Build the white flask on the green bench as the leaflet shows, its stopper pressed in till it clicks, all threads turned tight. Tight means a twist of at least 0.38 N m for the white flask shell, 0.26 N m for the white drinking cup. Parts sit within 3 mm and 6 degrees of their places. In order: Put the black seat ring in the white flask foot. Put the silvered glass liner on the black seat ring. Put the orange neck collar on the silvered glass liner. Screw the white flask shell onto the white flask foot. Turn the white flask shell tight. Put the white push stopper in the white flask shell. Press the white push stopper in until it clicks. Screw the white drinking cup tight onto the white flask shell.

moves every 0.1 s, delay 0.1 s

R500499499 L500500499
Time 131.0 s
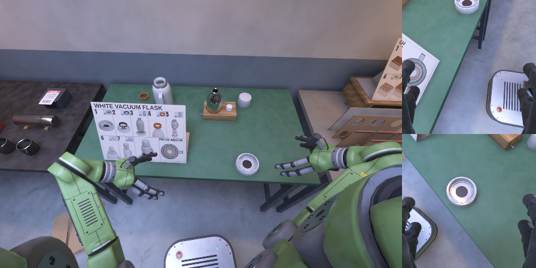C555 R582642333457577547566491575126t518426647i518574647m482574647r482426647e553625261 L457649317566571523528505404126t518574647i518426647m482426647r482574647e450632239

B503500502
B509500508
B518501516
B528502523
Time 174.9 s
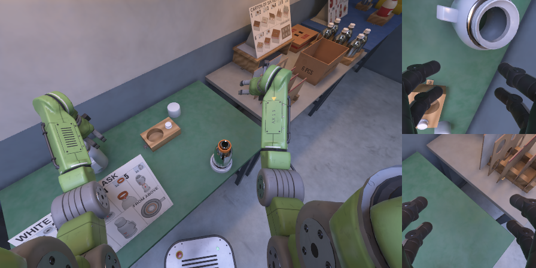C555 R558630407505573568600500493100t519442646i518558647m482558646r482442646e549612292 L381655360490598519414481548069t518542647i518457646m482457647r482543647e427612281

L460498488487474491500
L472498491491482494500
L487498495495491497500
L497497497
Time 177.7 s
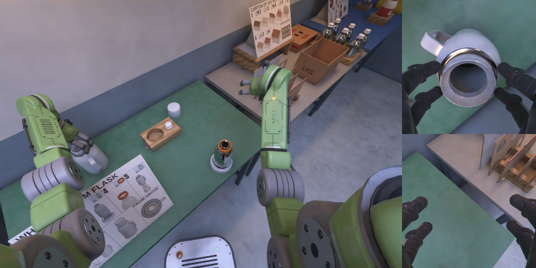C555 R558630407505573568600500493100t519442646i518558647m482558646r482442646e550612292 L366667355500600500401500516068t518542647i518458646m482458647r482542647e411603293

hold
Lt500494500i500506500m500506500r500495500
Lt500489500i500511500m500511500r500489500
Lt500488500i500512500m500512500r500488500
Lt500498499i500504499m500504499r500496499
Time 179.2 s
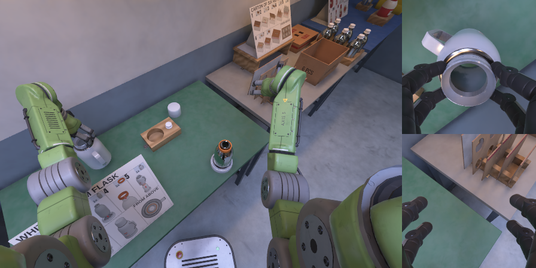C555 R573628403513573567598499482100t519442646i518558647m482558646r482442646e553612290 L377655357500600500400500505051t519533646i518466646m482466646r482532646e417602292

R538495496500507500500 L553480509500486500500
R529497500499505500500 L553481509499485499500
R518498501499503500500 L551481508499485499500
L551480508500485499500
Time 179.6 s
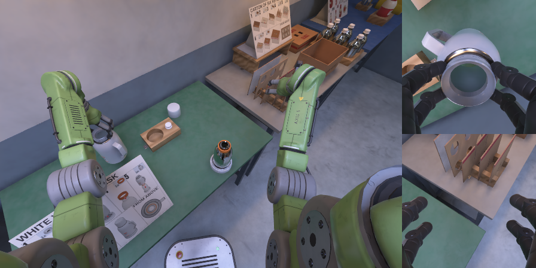C555 R588627402518573565596500474100t519442646i518558647m482558646r482442646e556612292 L398647361499600500401499483051t519533646i518466646m482466646r482532646e426602291

L551480507500486499500
L552480507500486499500
L552480507500486499500
L552481507500485499500
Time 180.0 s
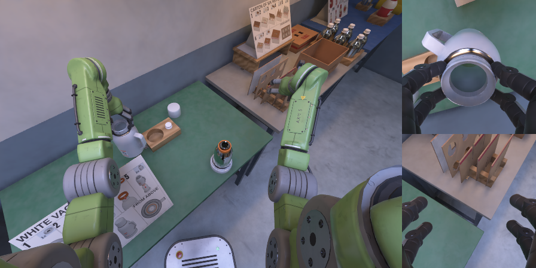C555 R589627402519573565596500473100t519442646i518558647m482558646r482442646e557612293 L421639365499600500407500462051t519533646i518466646m482466646r482532646e436600292

L551480508500485499500
L550481508500486499500
R500499499 L550481507500486500500
L550481507500486500500
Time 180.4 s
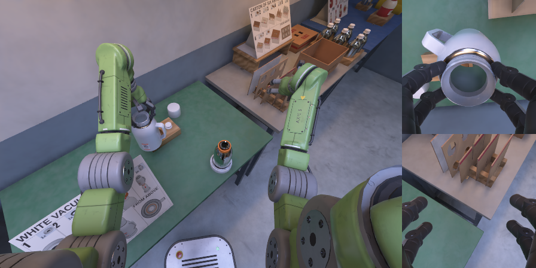C555 R588627402519574565596500473100t519442646i518558647m482558646r482442646e557612293 L443631369500600500418500443051t519533646i518466646m482466646r482532646e445596296

L550480507500486499500
L550480506500486499500
L550481505500486499500
L550482504501485499500
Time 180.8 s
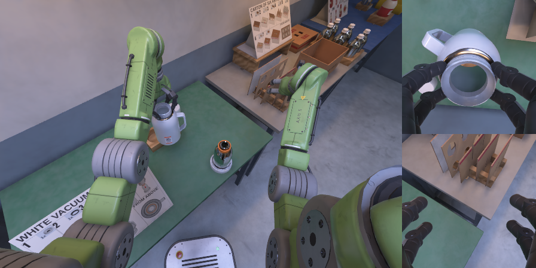C555 R588627402519573565596500473100t519442646i518558647m482558646r482442646e557612293 L465623372499600499432499426051t519533646i518466646m482466646r482532646e455589300

L550482502501485499500
L551483498500485499500
L550488490500484500500
L548494481501483500500
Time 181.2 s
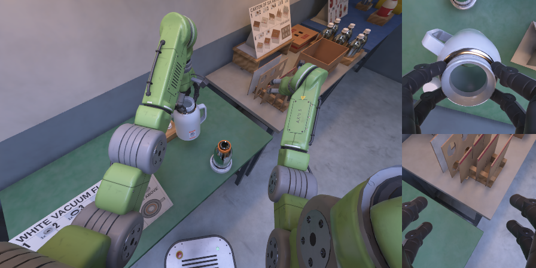C555 R588627402519574565596500473100t519442646i518558647m482558646r482442646e557612292 L487616373500600499451499413051t519533646i518466646m482466646r482532646e466582304

L547499475501483499500
L546501474501483499500
L546501476500484499500
L545501478500485499500
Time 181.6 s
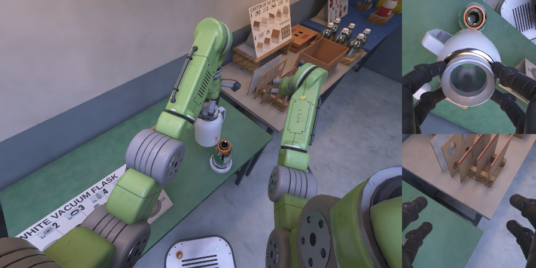C555 R588627402519573565596500473100t519442646i518558647m482558646r482442646e557612293 L509616364499600500475500403051t519533646i518466646m482466646r482532646e475582299

L538501482500486499500
L529500486500489500500
L517500491500494500500
L506499495500498499500
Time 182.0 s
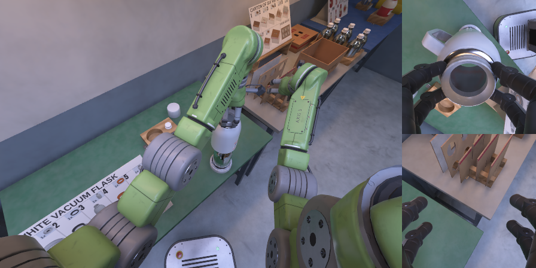C555 R588627402519574565596500473100t519442646i518558647m482558646r482442646e556611293 L524617357499600500494500400051t519533646i518466646m482466646r482532646e484582297

hold
hold
hold
hold
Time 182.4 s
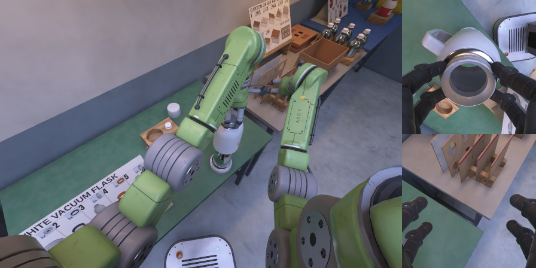C555 R588627402519573565596500473100t519442646i518558647m482558646r482442646e557612293 L525617357500600500495500400051t519533646i518466646m482466646r482532646e485583296

hold
R499498498 L498499498
R498498498
hold
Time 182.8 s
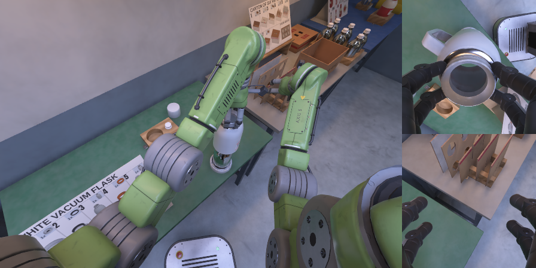C555 R588627402519573565596500473100t519442646i518558647m482558646r482442646e556611293 L525618357500600500494500400051t519533646i518466646m482466646r482532646e485583296

L498498498
hold
L499501498
L498511498
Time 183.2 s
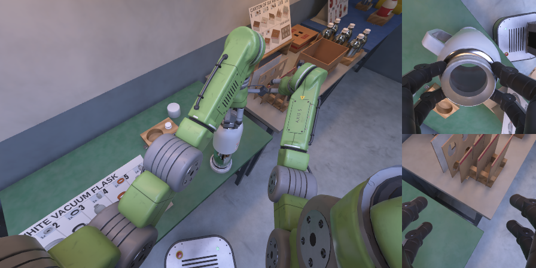C555 R588627402519574565596500473100t519442646i518558647m482558646r482442646e557611293 L525617357500600500494500400051t519533646i518466646m482466646r482532646e485583296

L498522498e498517498
L497532498r500460484
L498537498
L498540498
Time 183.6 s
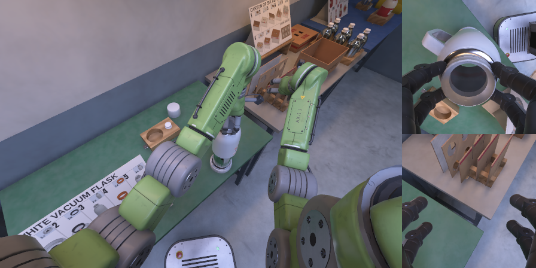C555 R588627402519573565596500473100t519442646i518558647m482558646r482442646e556611293 L524628356500600500494500400051t519533646i518466646m482466646r482532646e484589296

L499540498
L499539498
L499537498
L499532499
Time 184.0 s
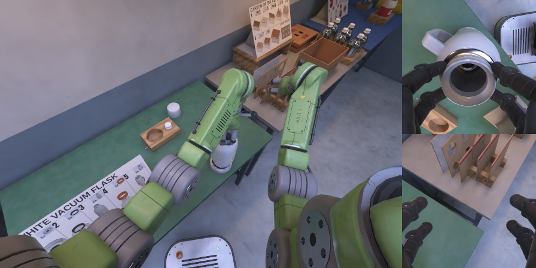C555 R588627402519574565596500473100t519442646i518558647m482558646r482442646e557611293 L524646356500600499494499400051t519533646i518466646m482466646r482532646e483603294

L499526499
L499516498
L499508498
L499504499
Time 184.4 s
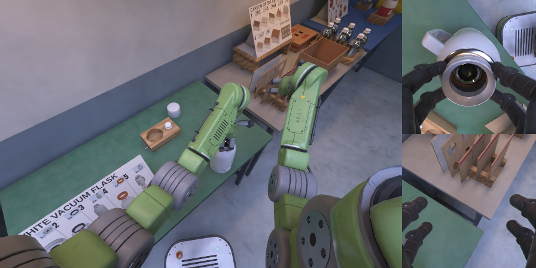C555 R588627402519574565596500473100t519442646i518558647m482558646r482442646e557611293 L524657356500600500494500400051t519533646i518466646m482466646r482532646e482609293

L499504499
L499503498
L499502498
hold
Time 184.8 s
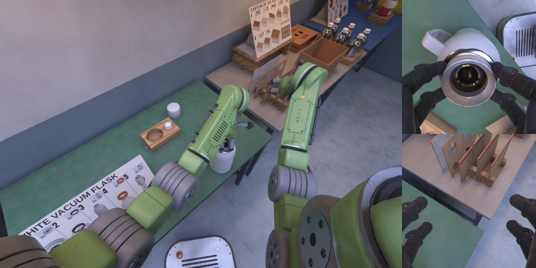C555 R588627402519574565596500473100t519442646i518558647m482558646r482442646e557611293 L524658356500600500494500400051t519533646i518466646m482466646r482532646e482610293

L498502499
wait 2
L498503499
L498504499
L498505498500506500500
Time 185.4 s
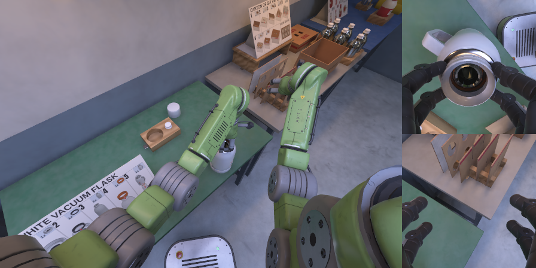C555 R588627402519573565596500473100t519442646i518558647m482558646r482442646e557611293 L524658357500600500495500400051t519533646i518466646m482466646r482533646e482610294

L498505498500517500500
L499504498500529499500
L499504498500541500500
L499505498500549500500
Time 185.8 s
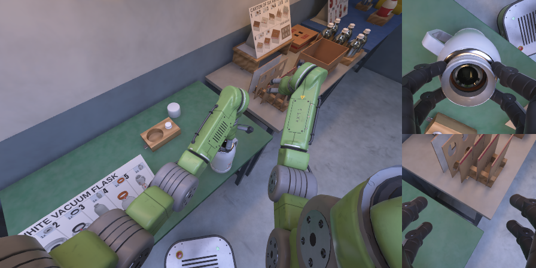C555 R588627402519573565596500473100t519442646i518558647m482558646r482442646e557611293 L524659357500600501455501410051t519533646i518466646m482466646r482532646e482610293

L499505498499551500500
L499505498499551500500
L499505498500551500500
L499505498500551500500
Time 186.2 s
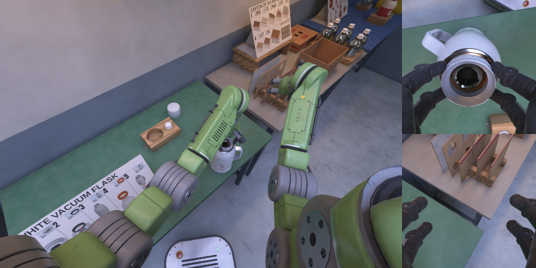C555 R588627402519573565596500473100t519442646i518558647m482558646r482442646e557611293 L524659357500600501410500457051t519533646i518466646m482466646r482533646e482609293

L499506498499551500500
L499506498499551501500
L499506497500551501500
L499506497500552500500
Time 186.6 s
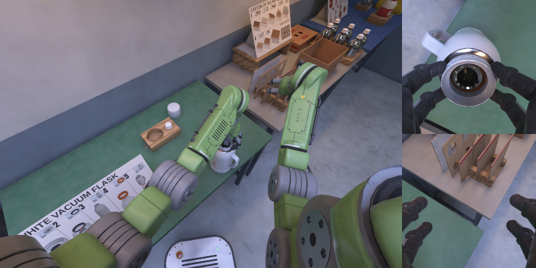C555 R588627402519573565596500473100t519442646i518558647m482558646r482442646e557611294 L525659357500600501405500531051t519533646i518466646m482466646r482533646e482606293

L498506497499552500500
L498506497500551501500
L499506497500551501500
L498507497500551501500
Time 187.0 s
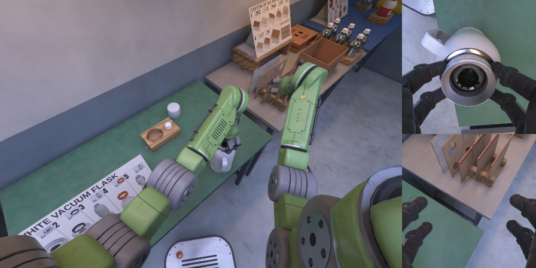C555 R588627402519573565596500473100t519442646i518558647m482558646r482442646e557611293 L525659357501600500453500588051t519533646i518466646m482466646r482533646e482604293

L498507497500551501500
L498507497500551501500
L498506498500551500500
L498507498500551500500
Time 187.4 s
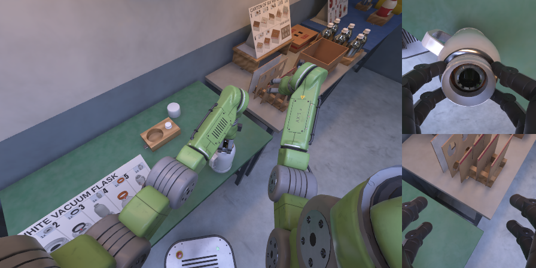C555 R588627402519573565596500473100t519442646i518558647m482558646r482442646e557611293 L525660357500600500527500596051t519533646i518466646m482466646r482533646e482601293

L498507497501551500500
L498507497501551500500
L498506498500551500500
L498506498500551500500
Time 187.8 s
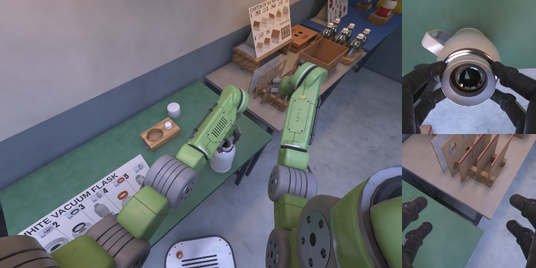C555 R588627402519573565596500473100t519442646i518558647m482558646r482442646e557611294 L525660357500600500586500551051t519533646i518466646m482466646r482533646e482599293

L498506498501551500500
L498507498501552500500
L498506498500551500500t499470489m499542483r499461485
L498506498500546500500
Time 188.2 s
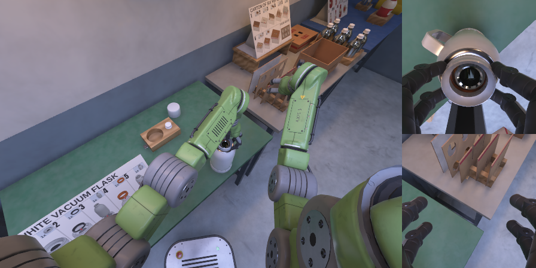C555 R588626402519573565596500473100t519442646i518558647m482558646r482442646e557611294 L525660357500600500597500478051t519533646i518466646m482466646r482533646e482596293

L498506499500536500500
L498506498500523500500
L498506498500511500500
hold
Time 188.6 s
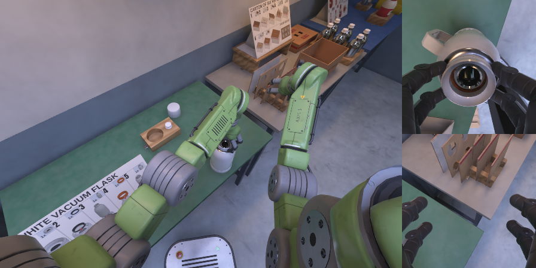C555 R588627402519573565596500473100t519442646i518558647m482558646r482442646e557611294 L525660357500600500578500437051t519533646i518466646m482466646r482533646e482594293

hold
L499503499t499477492i499533489m499533489r499469490
L499500499t500492498i500512498m500512498r500489498
L499499499t500501500i500499500m500500501r500500501
L499499498500498500500t500501500m500499500r500501500
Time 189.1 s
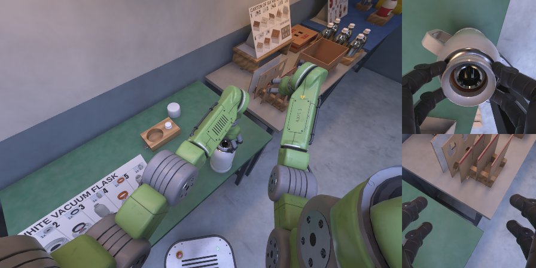C555 R588627402519574565596500473100t519442646i518558647m482558646r482442646e557611293 L525660357499600500577500436052t519534646i518465646m482466646r482534646e482593292

L499499498500486500500t500501500i500498500m500499500r500501500
L499500499501473499500t500501500i500498500m500498500r500502500
L499500499501466499500t500505500i500495500m500495500r500506500
L499499498500463500500t499506500i500495500m500494500r500507500
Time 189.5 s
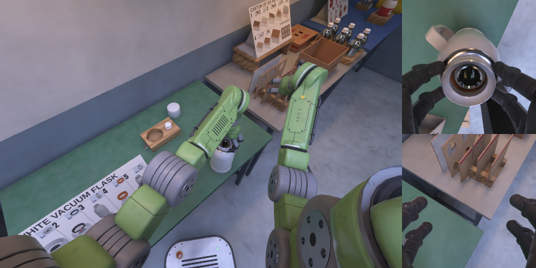C555 R588627402519574565596500473100t519442646i518558647m482558646r482442646e557611293 L524660357500600500588500453056t520536646i518463646m482463646r482535646e482595292

L499499498500463500500m500496500r500507500
L499499499500463500500r500503500
L499500499500464500500
L499499499500468500500r500499500
